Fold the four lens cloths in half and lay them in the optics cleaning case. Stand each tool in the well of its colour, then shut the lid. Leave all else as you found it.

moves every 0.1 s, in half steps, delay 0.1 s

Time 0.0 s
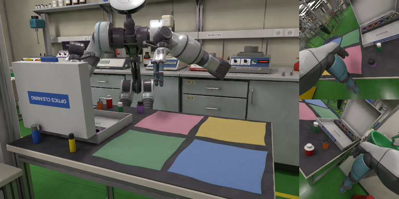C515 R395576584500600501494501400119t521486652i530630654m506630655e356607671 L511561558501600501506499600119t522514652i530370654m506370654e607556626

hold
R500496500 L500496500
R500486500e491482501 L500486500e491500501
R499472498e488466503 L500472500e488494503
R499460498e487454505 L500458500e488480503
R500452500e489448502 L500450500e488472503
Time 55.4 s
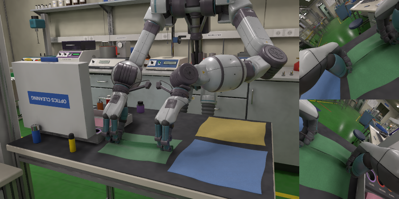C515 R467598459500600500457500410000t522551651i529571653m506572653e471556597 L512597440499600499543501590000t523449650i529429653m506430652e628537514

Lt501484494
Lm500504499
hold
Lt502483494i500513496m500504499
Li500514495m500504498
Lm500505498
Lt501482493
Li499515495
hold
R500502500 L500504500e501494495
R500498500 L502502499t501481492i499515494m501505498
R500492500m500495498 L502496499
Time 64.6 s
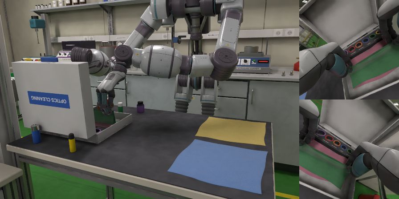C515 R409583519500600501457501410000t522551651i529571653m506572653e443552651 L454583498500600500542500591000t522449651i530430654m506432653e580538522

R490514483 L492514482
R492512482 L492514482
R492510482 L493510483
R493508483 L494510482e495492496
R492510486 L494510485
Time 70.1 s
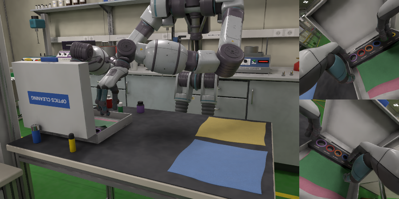C515 R415576505500600500457500410053t522521653i530594655m506595654e443552637 L459576484500600500543500590052t521478653i530405655m506405655e584534517

R566494463t500504500i500497500m500498500 L567496460t500499500m500501500e565498480
R574498461t499500500i499500500 L573498459i500502500e569500483
R579498458 L577496454t500495499i500504499m500502499e574496484
R580494455t500499500i499500500m500499500 L581496452t500499500i500501500m501500500e577492485
R585494455i501500500 L583496451t500499500m500501500
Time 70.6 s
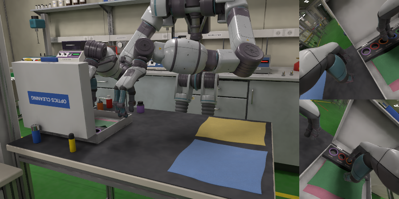C515 R434575494500600500457500410048t521524653i529592655m506593654e450556628 L479575473500600500543500590047t521476653i530409655m506407654e602533512

R586498454t500501500i501499500 L585500452500500500500t500501500i500499500m500499500
R584496453498500501500 L585498452t500496500i500503499m500501500
R582496454i500499500 L581498452t500499500i500501499e575484493
R579500458t500504500i500497500m500498500 L577500454t500499500i500501500m500500501e569482492
R577500457t500501500i500499500m501500500 L575500453t500496500i500503500m500501500e567482495
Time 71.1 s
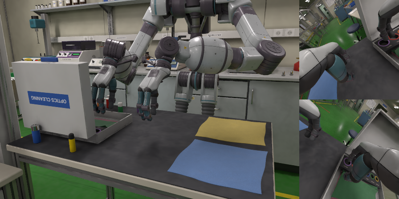C515 R456574482499600500457500410047t521525653i530591655m506592654e461559615 L501574460500600500543501590045t521474653i530410654m506408654e623531509

R577504457m500499500 L577504454t500501500i500500501m500502500
R580500450 L579500449t500501500i500499500
R585502447e543496447 L584504446i500498500
R590504444i500499500m500499500e516480444 L589508443m500501500
R591506442e487462443 L592506439
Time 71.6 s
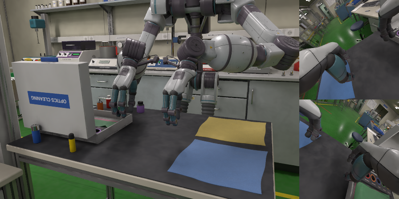C515 R478575469500600500457500410045t521526653i530590655m506591654e472559601 L522575446500600500543500590044t521474653i530410654m506409654e641526509

R590506440t500501500e491458438 L591508437t500499500
R588510441e524472439 L589508438t500495500i500503500m500501500
R589512443e551486442 L587510439t500499500i500501500
R587510444e559488447 L584510441
R580508446m500499500 L579512444
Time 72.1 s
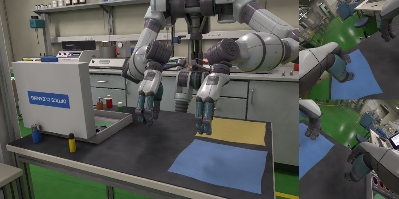C515 R502577453499600500457500410043t521526653i530589655m506590654e477551584 L546577430500600500543500590041t521472653i530411654m506411654e657520511

R571510451 L570510449
R561512457 L560512455
R550512463 L551512461
R540512469e523484472 L541512467e513488499
R533514473e505478474 L533516473
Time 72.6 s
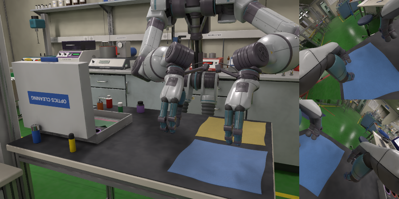C515 R519580441499600500457500410043t521526653i530589655m506589654e491547572 L563580417499600500543500590042t521473653i530411654m506411654e664517512

R527518475e494474474 L528520477
R523524477e492472475 L523522477
R523528480e493472476 L522526478
R521526481e496472477 L520528479
R519526482e498476480 L519528482
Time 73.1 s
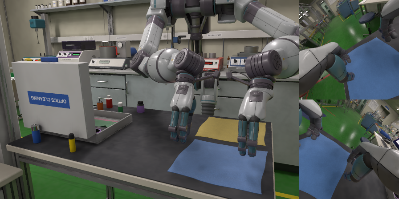C515 R526586435499600500457500410043t521526653i530589655m506589654e491540565 L570586411499600500543500590042t521473653i530411654m506411654e665516512

R516524484e501480483 L517524485
R513520487e502484487 L512520488
R509512492e498486489 L507514491497500499500
R505508497e497492495 L504508495
hold
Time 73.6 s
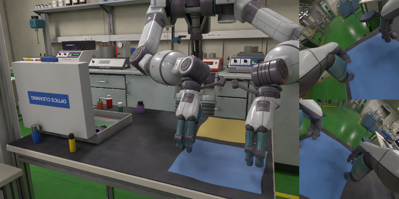C515 R530592431499600500457500410043t521526653i530589655m506589654e491534560 L574592407500600499543501590042t521473653i530411654m506411654e664517512

hold
hold
hold
R500508500e495496499 L500508500
R498514501e491492496 L497514499
R497518499e491492496 L497518499
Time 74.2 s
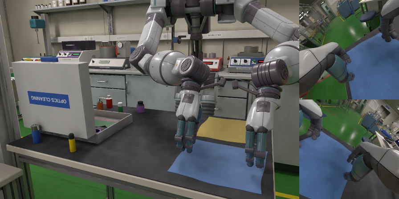C515 R530592431499600500457499410043t521526653i530589655m506589654e491534560 L574592407500600499543501590042t521473653i530411654m506411654e664518512

R499518498e494492497 L496518498
R500518500 L497516499
R500512500 L497512499
R500510500 L500510500
R500510500 L500510500
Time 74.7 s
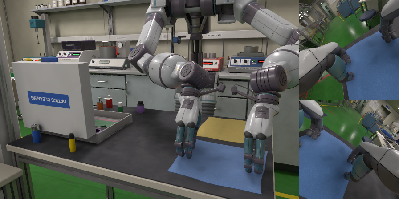C515 R529597431499600500457500410043t521526653i530589655m506589654e490533559 L573596407500600499543501590042t521473653i530411654m506411654e662520512

R500510500 L500510500
R500508500 L500512500
hold
Ri500499500 Lt501500501
Lt501498500i500501500m500501500
Lt501495500i500504500m500502500
Rt500501500i500497499m500499500 Lt501493499i500505499m500503499
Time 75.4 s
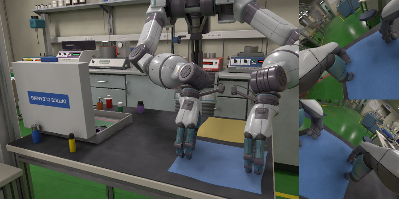C515 R530598431500600500457500410042t521527653i530590655m506589654e491533559 L573597407500600499543501590042t521473653i530411654m506411654e661520512

Rt500503500 Lt501490498i500506499m500505499
R499508498t501508499i500494499m500498500 L501510497
Rt501511498i500493499m500497499 Lt501493499i500502500m500502500
Rt501513498i500493499m500495499 Lt501493499i500502500m500501500
R498508497t501516496i500491498m500493498 Lt501489498i500504499m500502499
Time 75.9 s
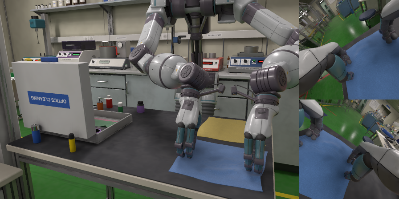C515 R530598432500600500457500410034t521531653i530584654m506588654e490533559 L573597408500600500543500590033t521470652i530417654m506415654e662520512

Rt501516496i499491498m500493499 Lt502485498i500505499m500504500
R499506498500500500500t501512497i499493499m500494499 Lt502479495i500509498m500506499
Rt500504500i500497500m500496500
Rt500502500i500498500m500496500 Lt501485496i500508498m500506499
R500504500t500499501m500496500 Lt500494499
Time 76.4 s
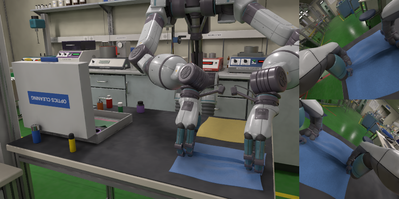C515 R529598431500600500457499410006t523550649i529573652m506581653e490533559 L573597407500600499543501590009t523453649i530426652m506420653e662520512

Rt499496502i500501501m500497501 Lt500500501i500501500
Rt499494503i500503502m500498501 Lt499505503i500498502m500502501
Rt499494503 Lt499507503i500497502
Rt500495501i500502501m500499500 Lt499507503
Rt500494501i500502500 Li500499501
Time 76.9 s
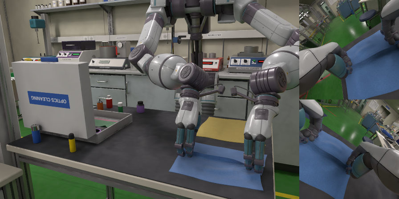C515 R529598431499600499457499410011t522546651i529575654m506579654e490533559 L573597407500600499543501590006t522452650i530427653m506422653e662520512

Rt499494502i500502501m500498501
Rt499499501i500501500m500500501
Rt500504500i500497500m500499500 Lt500504501
Rt500508498i500494498m500497499 Li500499500
Rt501512496i500491497m500495498 Lt500501500i500501499m500503500
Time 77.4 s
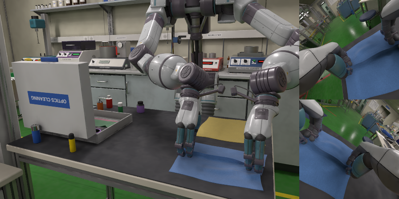C515 R529598431499600499457499410011t522546652i529575654m506579654e490533559 L573597407500600499543502590009t522454651i530427654m506423654e662520512

Rt501510497i500493498m500494498 Lt501495499i500505499m500505500
Lt501490497i500508498m500506499
Lt501490497m500506498
Rt501513495i500491497m500496499 Lt501488496i500508497m500508498
hold
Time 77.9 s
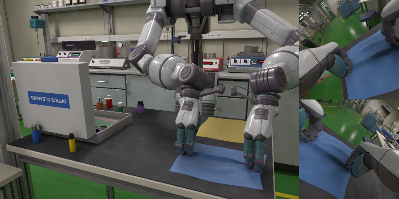C515 R529598431500600499457499410000t522552650i530571653m506574652e490533559 L573597407500600499543501590000t523447649i530432652m506427653e662520512

Rt502515494i500489496m500496499 Lt501488496i499509497m501505499
Rt502515494i500488496 Lt501487495i499511496m501505498
Lt501486495
Rt502516494i499487496m500497500 Li500512496m500504499
hold
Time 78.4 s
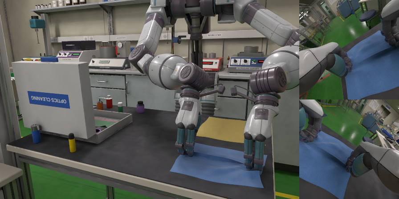C515 R529598431500600500457499410000t523552650i530571653m506571652e490533559 L573597407500600499543501590000t522445649i530432653m507433651e662520513

Rt502517493i499487495m501497499 Lt502487495m500503500
Rt502518493i500486495m501497499 Li499513495m500503499
Lt503486494m500503499
Lm500503499
Ri499485495m500496499 Li499514495
hold
Rt501519492m500496498 Lt503485494m500503499
hold
R498506501i499485494m500496498 L500506500
R498502501 L500502500502500499500i499514494
R498494501 L502496499t503484494m500503499
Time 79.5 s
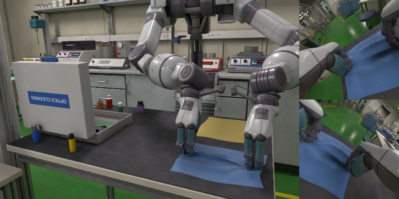C515 R530598431500600499457499410000t523552651i531570654m506568652e490533559 L573597407499600499543501590000t521444650i530433654m506437652e662520513

R500486500 L502486499
R500478500 L502478499i500515494
R500474500 L501474502502500499500t504483493
R501474502 L500476504i500516494
R500472500 L499474503m501504499
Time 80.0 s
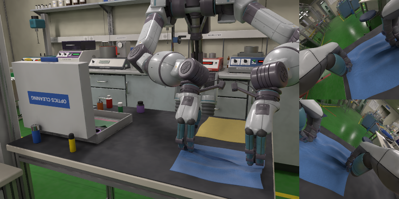C515 R529594431500600500457499410000t522553651i531570654m506568652e489532559 L573593407500600499543501590000t521444650i529433654m506437652e663518512

R500468500 L501470502m501504498
R498464501e487484494 L501464502
R499462503 L501460502t503482493i500517493m500504498
R500458500 L501456502t503486494i500514494m500503499
R501458502 L502458503t502493497i500509497m499500500
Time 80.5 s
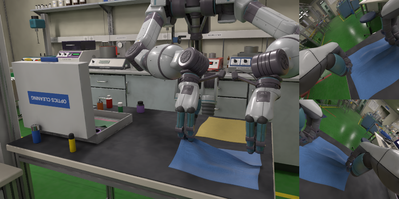C515 R529584431500600499457499410000t522553651i531570654m506568652e486529558 L573583407500600500543500590000t521444651i529433654m507437652e665515511

R500454500 L500456504t501500499i500504499m499498501
R500456500 L502458503t500505501i501500500m499496502
R500476500 L501476502t500505501
Lm500498501
L500504500t501498499i500502499m500501499
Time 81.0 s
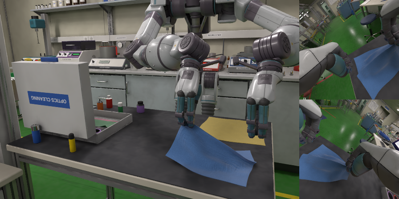C515 R529573431500600500457499410000t522553651i531570654m506568652e484526557 L574572408500600500543500590000t521449651i531433655m505434654e668511511

Lt502488496i499509497m501504498
Lt503479491i499514494m501507496
R501502502 Lt502482493i499512495
R500500500 L500500500t502491496i499507497m500502499
Lt501499499i499502499m500499501
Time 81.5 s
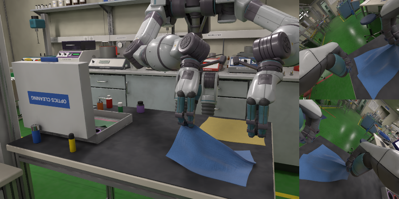C515 R529573431500600500457500410000t522553651i531570654m506568652e485526557 L574573408500600500543500590000t521446650i531435654m506437652e668511511

Lt500505501i500498501m500497502
hold
hold
Lt501493498i500505498m500502499
Lt500505501i500501500m500502500
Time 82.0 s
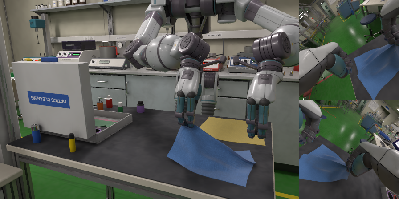C515 R529573431500600500457500410000t522553651i531570654m506568652e485526557 L574573408500600500543500590000t520450651i531433655m506434654e668511511

Lt500503502
Lt500508502i500493501m500493501
L498502501i499493500
L498506501t501503500i499496500
L497510502t501504500i500496500m500495500
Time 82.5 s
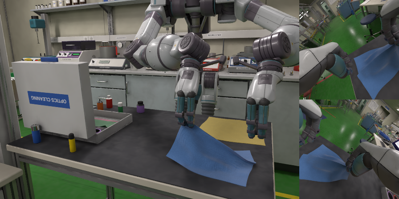C515 R529573431500600500457500410000t522553651i531570654m506568652e485526557 L573573408500600500543500590005t520456653i531429655m506431654e668511511

L497514502t500502500
L495516503t500505501i500495500m500494500
L495518503t500502501i499498500m500497500
L493520504498500501500t500505500i499496500m500495500
L493524504t500502500i500498500m500499500
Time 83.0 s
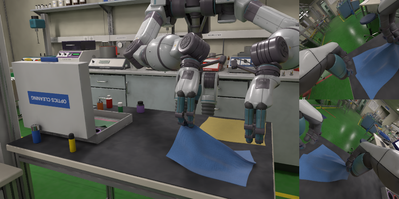C515 R529573431500600500457500410000t522553651i531570654m506568652e485526557 L572576409500600500543500590017t521461653i530424655m506423655e667513511

L493526504t500504500i500495500m500496500
L493524504t500501500i500499500m500499500
L493524504t501504500i500496500m500496500
L493524504t501502500i500499500m500498500
L495524503t500505500i500496500m500495500
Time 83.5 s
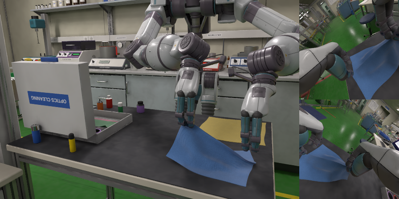C515 R529573431500600500457500410000t522553651i531570654m506568652e485526557 L571583410500600500543500590024t521464653i530419655m506420655e665516512

L495524503t500507500i500493500m500493500
L495524503t500510500i500490500m500491500
L495526503t500508500i500492500m500492500
L497526502t500505500i500495500
L497526502
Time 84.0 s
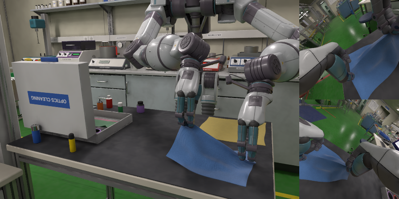C515 R529573431500600500457500410000t522553651i531570654m506568652e485526557 L569589411500600500543500590046t521475653i530409655m506409655e663519513

L498522501
L498520501
L498518501
L498516501
L500514500
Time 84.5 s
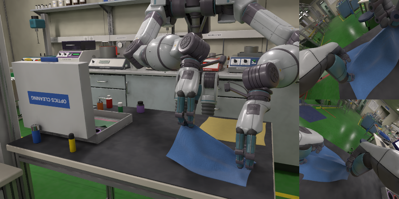C515 R529573431500600500457500410000t522553651i531570654m506568652e485526557 L568595411500600500543500590050t521477653i530407655m506407655e661521513

L500510500
L500508500
L500508500
hold
hold
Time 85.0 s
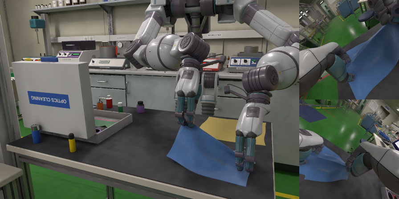C515 R529573431500600500457500410000t522553651i531570654m506568652e485526557 L568597411500600500543500590050t521477653i530407655m506407654e660522513

hold
hold
hold
Lt500498500i500501500
L500506500t500497500i500503500m500502500
Lt500498500i500501500m500501500
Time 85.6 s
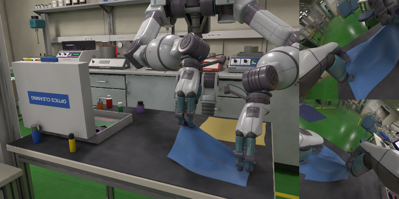C515 R529573431500600500457500410000t522553651i531570654m506568652e485526557 L568597411500600500543500590050t521477653i530407655m506407654e660522513

Lt501490499i500506499m500503500
Lt502481497i500510498m500505499
Lt502474494i500515497m500507498
Lt502475494i500513497m500508498
Lt501487497m500507499
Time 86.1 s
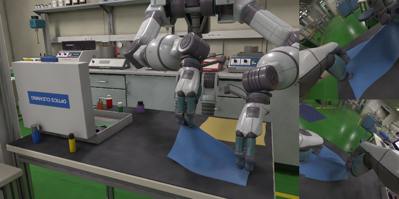C515 R529573431500600500457500410000t522553651i531570654m506568652e485526557 L569597411500600500543500590026t522462651i530419653m506412653e660522513

Lt500500501i500502500m500504500
Lt499507503i500498502m500502501
Lt499507503i500497502
Lt499507502i500496501
Lt499509502i500494501m500499500
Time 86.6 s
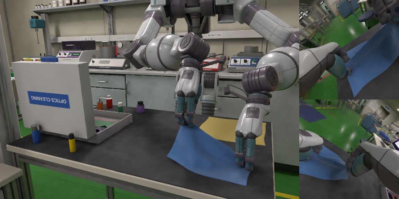C515 R529573431500600500457500410000t522553651i531570654m506568652e485526557 L568597411500600499543501590014t522455650i530424653m506417654e660522514

R500500500 Lt499511503i500493502m500499501
Lt499511502i500494501m500498501
Lt500512502i500495501
Lt500511501
Lt500510502i500497501
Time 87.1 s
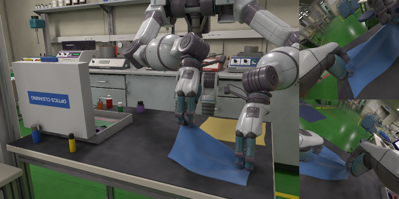C515 R529573431500600500457500410000t522553651i531570654m506568652e485526557 L568597411500600499543501590027t521464652i530416654m506416654e660522514

Lt500504501i500500501m500502500
Lt500500501i500501500m500501500
Lt501493499i500505499m500503499
Lt501487497i500509497m500504498
Lt501489497i500507498m500504499
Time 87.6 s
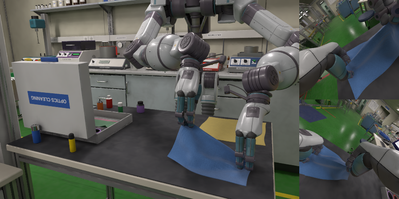C515 R529573431500600500457500410000t522553651i531570654m506568652e485526557 L568597411500600500543500590026t522465653i530418654m506418654e661522514

Lt500493499m500502500
Lt500493499i500503500m500502500
L500502500t501492498i500505499m500503500
Lt501485495i500509497m500506498
Lt501490497i500508498m500506499
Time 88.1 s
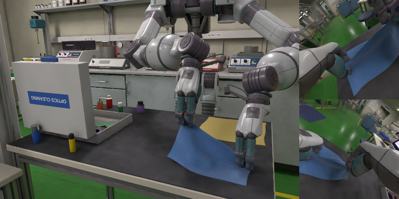C515 R529573431500600500457500410000t522553651i531570654m506568652e485526557 L568597411500600499543501590005t523450650i530427652m506422653e661522514

Lt501490497i500508498m500506499
Lt501490497i500509498
Lt501488496i500510497m501505499
Li499511497
Lt501486495i499512496m500505499
hold
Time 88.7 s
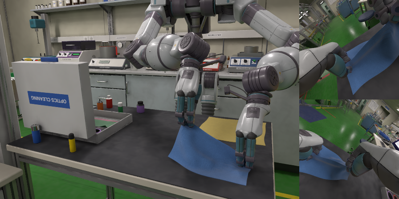C515 R529573431500600500457500410000t522553651i531570654m506568652e485526557 L568597411500600499543501590000t523448650i530429653m506429653e661522514

Lt501485494i500512495m500505498
Lt501484494i500513496m500506498
hold
hold
Lt501483493i499514495m501506498
hold
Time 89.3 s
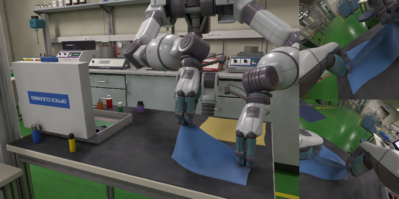C515 R529573431500600500457500410000t522553651i531570654m506568652e485526557 L569597411500600499543501590000t523448651i530430654m505430653e661522514

hold
Lt502482493
hold
Lm500506497
Li500515494
L502502499
L503498498e504492495
L505492497
L510482497
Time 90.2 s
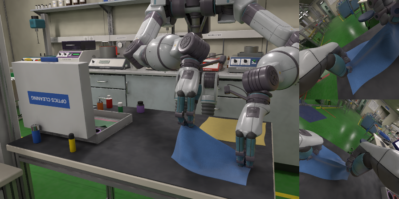C515 R529573431500600500457500410000t522553651i531570654m506568652e484526557 L568597411500600499543501590000t523448651i529430654m506431653e661522513

L510474497
L510472497
L508474498
L508472498
R500500500 L508468498502500499500
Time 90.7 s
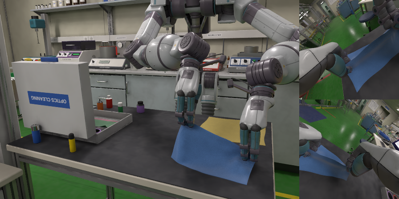C515 R529573431500600500457500410000t522553651i531570654m506568652e484526556 L571590410500600499543501590000t523448651i529430654m506431653e664519513

L510464497
L508462498
L507464500
R500496500 L503462501
R500492500 L502460499
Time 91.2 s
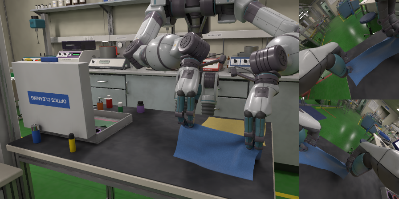C515 R529573431500600500457500410000t522553651i531570654m506568652e484526556 L573581410500600500543500590000t523448651i529430654m506431653e667515512

R498486501 L502460499
R499482503 L503462501e511478496
R499476503 L502462503
R501474502 L502462503
R500474504 L501464506
